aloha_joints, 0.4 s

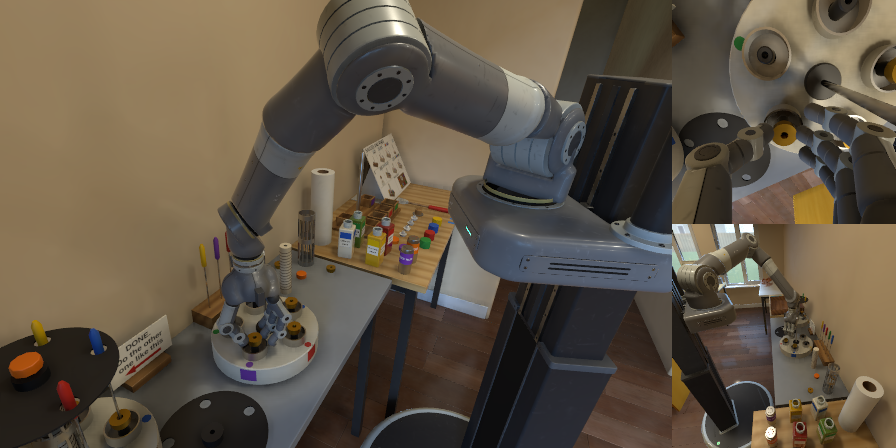R joints -41 69 -44 107 63 48 84, 556 44 108, -1 0 -100, -83 -56 1, 25, tips 0 -24 176, 30 32 178, 0 24 179, -30 31 178. Torso joints 934. Base. Camera 369 643 677, 3 -90 -44, -100 -6 5
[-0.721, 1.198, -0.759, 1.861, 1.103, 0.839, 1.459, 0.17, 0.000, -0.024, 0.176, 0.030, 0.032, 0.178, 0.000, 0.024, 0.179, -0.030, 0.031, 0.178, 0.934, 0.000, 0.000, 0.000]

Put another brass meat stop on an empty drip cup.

[-0.717, 1.206, -0.753, 1.857, 1.115, 0.832, 1.455, 0.07, 0.000, -0.021, 0.175, 0.030, 0.032, 0.178, 0.000, 0.018, 0.177, -0.030, 0.031, 0.178, 0.934, 0.000, 0.000, 0.000]
